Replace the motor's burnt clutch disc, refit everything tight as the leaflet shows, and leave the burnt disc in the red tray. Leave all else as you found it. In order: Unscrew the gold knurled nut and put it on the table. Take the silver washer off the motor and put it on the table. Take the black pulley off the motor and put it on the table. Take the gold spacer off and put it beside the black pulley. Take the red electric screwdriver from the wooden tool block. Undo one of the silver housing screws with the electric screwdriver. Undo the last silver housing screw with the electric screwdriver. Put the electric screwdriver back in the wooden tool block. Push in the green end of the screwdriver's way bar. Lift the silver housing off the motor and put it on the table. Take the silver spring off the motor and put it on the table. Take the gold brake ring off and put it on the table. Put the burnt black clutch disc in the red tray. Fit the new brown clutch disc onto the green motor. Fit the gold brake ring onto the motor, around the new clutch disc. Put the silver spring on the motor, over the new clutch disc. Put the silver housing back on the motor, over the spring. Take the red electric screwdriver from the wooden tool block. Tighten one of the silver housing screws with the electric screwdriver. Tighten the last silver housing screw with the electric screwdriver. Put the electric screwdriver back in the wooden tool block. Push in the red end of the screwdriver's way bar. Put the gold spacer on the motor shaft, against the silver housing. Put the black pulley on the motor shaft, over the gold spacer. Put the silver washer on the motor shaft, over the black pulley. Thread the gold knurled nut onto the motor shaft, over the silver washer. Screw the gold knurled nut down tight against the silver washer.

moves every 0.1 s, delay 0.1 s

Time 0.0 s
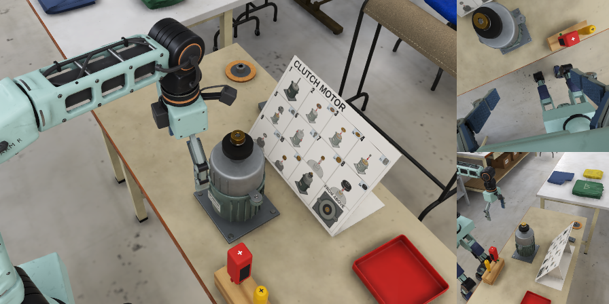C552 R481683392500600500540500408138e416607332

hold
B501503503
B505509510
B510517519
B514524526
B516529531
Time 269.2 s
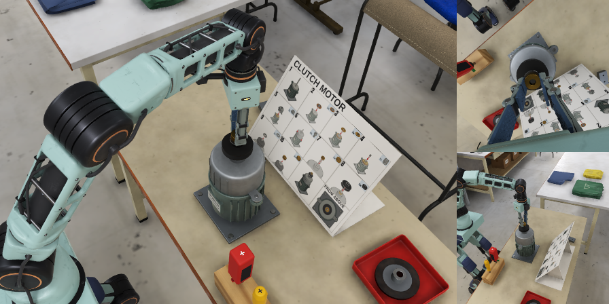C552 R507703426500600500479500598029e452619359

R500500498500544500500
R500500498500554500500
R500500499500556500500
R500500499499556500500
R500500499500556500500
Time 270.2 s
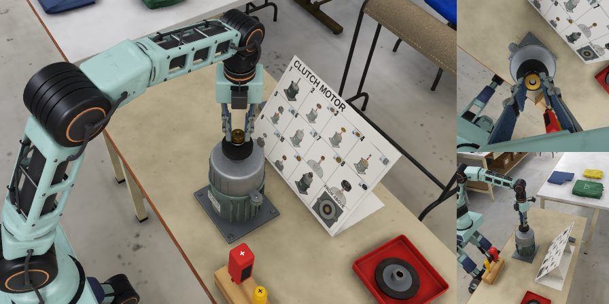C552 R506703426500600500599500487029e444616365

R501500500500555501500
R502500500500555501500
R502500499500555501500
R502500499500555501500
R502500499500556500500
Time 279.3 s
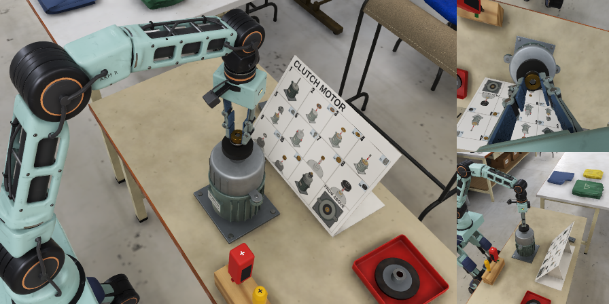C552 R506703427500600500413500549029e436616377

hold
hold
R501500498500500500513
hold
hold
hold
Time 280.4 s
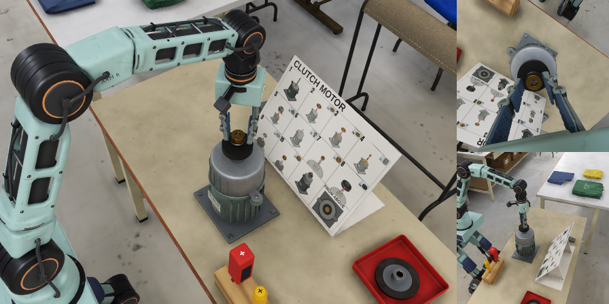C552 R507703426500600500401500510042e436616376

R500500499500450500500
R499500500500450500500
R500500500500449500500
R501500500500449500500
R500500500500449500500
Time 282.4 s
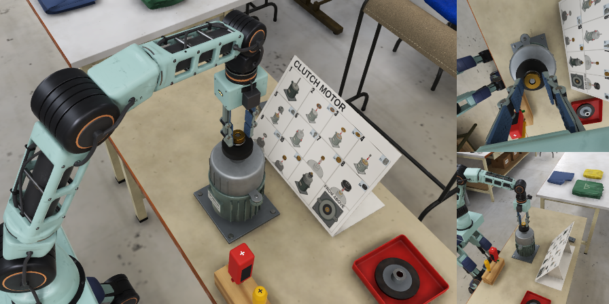C552 R507703426500600500580500560042e447617363

R500500500500471500500
hold
R500500500500499500500
R499500500
R500500500500500500477
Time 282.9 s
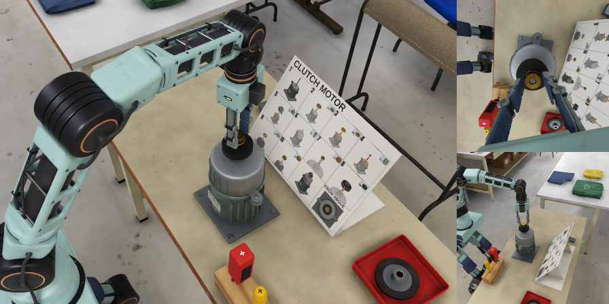C552 R507703426500600500554500584042e449618362

hold
R500500500
hold
hold
hold
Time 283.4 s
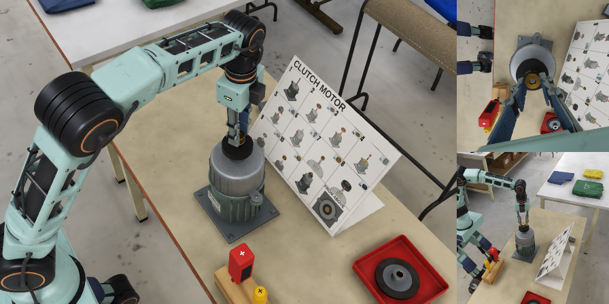C552 R507703426500600500554500584029e449618362

R499500500500504500500
R499500500500522500500
R499500500500542500500
R499500500500551500500
R500500500500552500500
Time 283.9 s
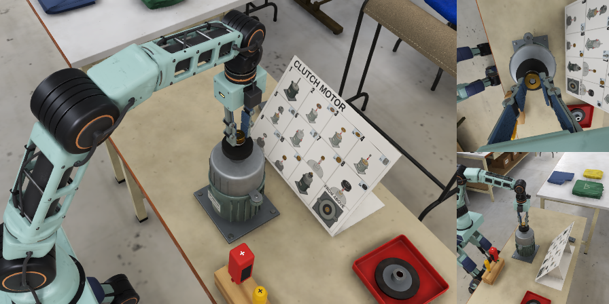C552 R507703426500600500584500554029e447617363

R500500500500552500500
R501500501500553500500
R501500501500553500500
R501500501500552500500
R502500501500553501500
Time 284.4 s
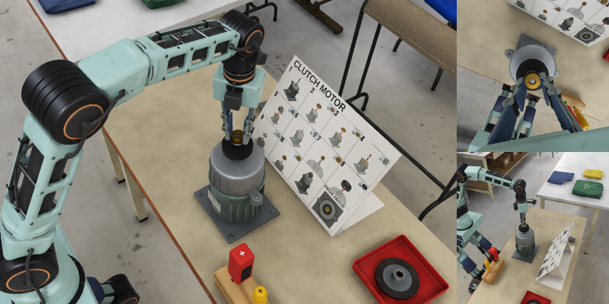C552 R506703426500600500591500459029e444616366

R502500501500553501500
R503500500500552500500
R503500500500552500500
R503500500500552500500
R503500499500553500500
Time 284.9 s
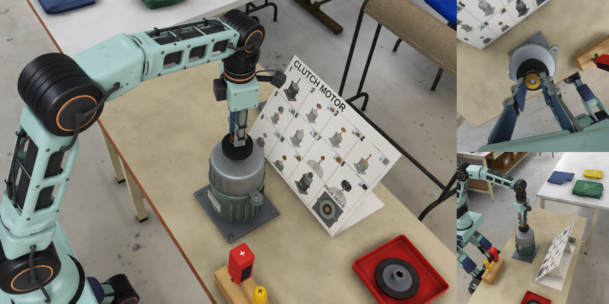C552 R506703426499600500516500401029e441616370

R503500499500553499500
R503500498500552500500
R503501498500553500500
R503501498499553500500
R503501497499553500500
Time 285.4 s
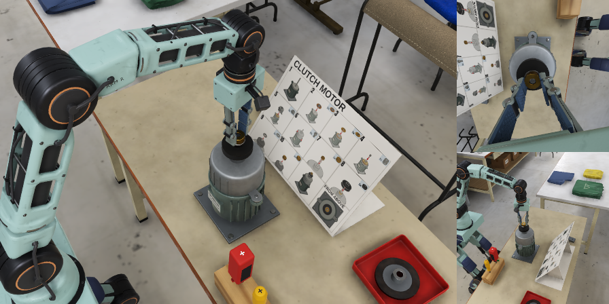C552 R506703427499600501425500434029e439616373

R502501497499552500500
R502501497499553500500
R502501497499549501500e500501503
R501501497499531501500
hold
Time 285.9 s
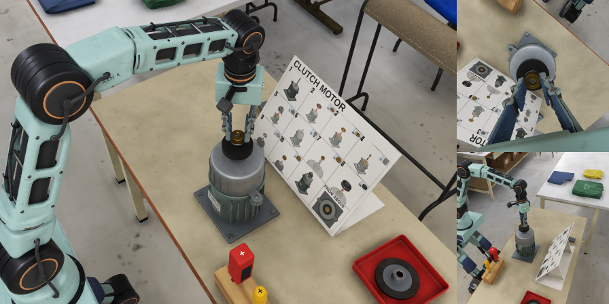C552 R506704426499600501402499518030e437616375

hold
hold
R501500499499503500519
hold
hold
hold
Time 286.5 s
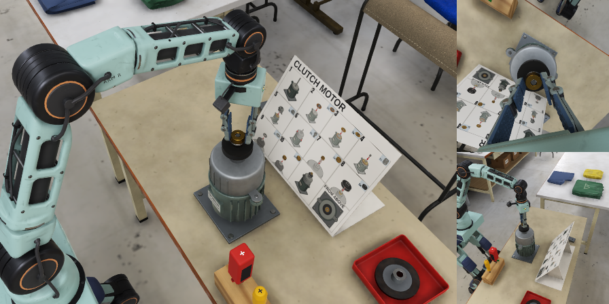C552 R507704426500600500403500523041e437616375

R500500500500500500500
hold
R500497500
R500491500
R500485500500499500500
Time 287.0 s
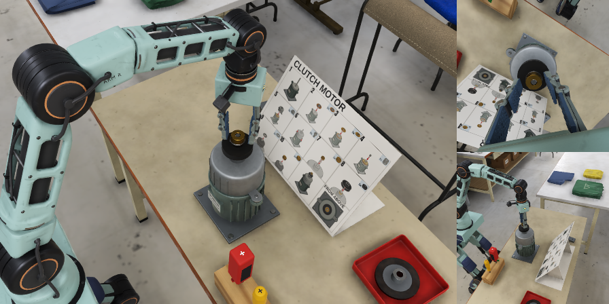C552 R507703426499600500403500524049e437616375

R500482500500497499500
R497481498500494500500
R493480496500489500500
R487480492500485500540
R479481486500482500540
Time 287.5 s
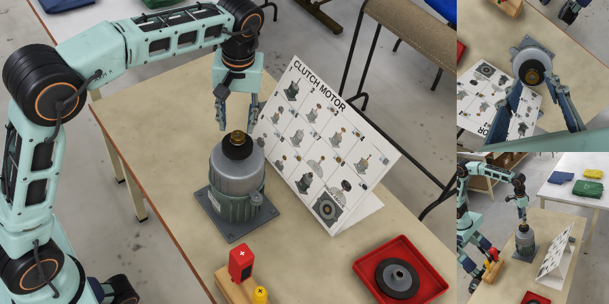C552 R505692425500600500401500511049e435614373

R472483482500482500540
R467487479500484500540
R470492481499488500540
R479495486499492501540
R489498493499496501537
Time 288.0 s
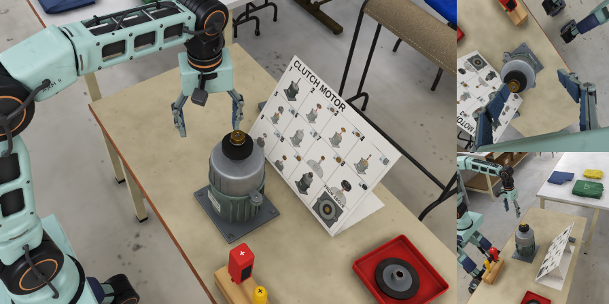C552 R489685415501600500401501483109e421608361

hold
R499500500500500501500
hold
hold
hold
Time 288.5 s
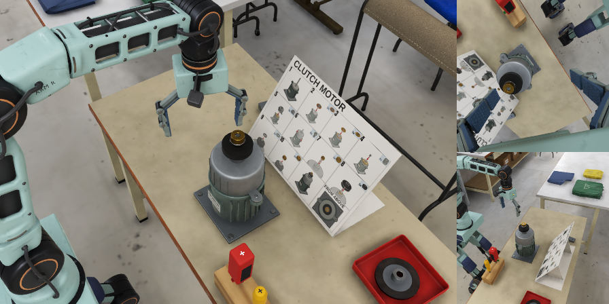C552 R488685414500600500402500480138e419608359

hold
hold
hold
hold
hold
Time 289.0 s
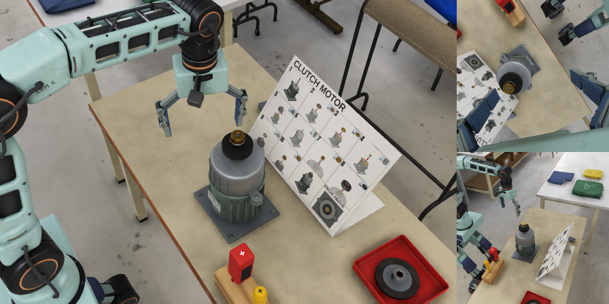C552 R488685414500600500402500481138e420608359

hold
hold
hold
hold
hold
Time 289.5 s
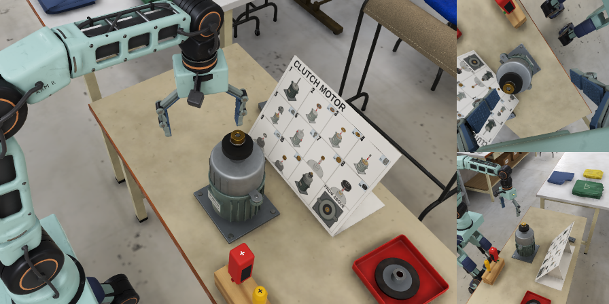C552 R488685414500600500402500481138e420608359

done
